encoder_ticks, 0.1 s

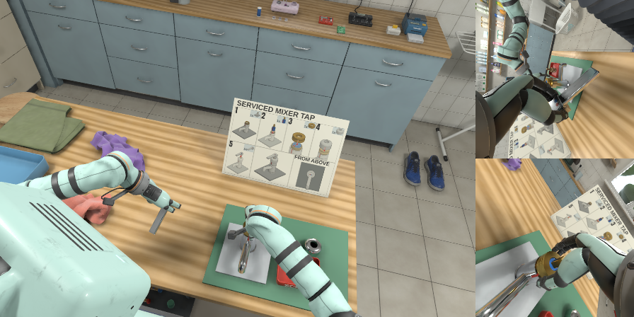R joints 32 43 -40 110 55 -84 61, 472 -168 136, -1 -2 -100, 96 29 -1, 57, tips 12 4 105, 18 74 106, 4 74 105. L joints 44 46 -44 112 94 -71 -33, 432 69 211, 41 -10 -91, 24 97 0, 21, tips 13 -20 105, 18 -53 106, 3 -54 105. Torso joints 355. Base. Camera -51 -203 1001, 67 11 -74, 23 -97 6
2412,2542,1594,3296,2678,1095,2747,57,12,4,105,18,74,106,4,74,105,2551,2567,1546,3323,3122,1238,1671,21,13,-20,105,18,-53,106,3,-54,105,355,0,0,2048

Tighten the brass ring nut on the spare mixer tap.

2454,2613,1568,3226,2901,1290,2303,58,12,4,105,18,74,106,3,75,105,2551,2567,1546,3322,3123,1237,1671,6,15,-41,98,17,-38,100,3,-48,103,355,0,0,2048
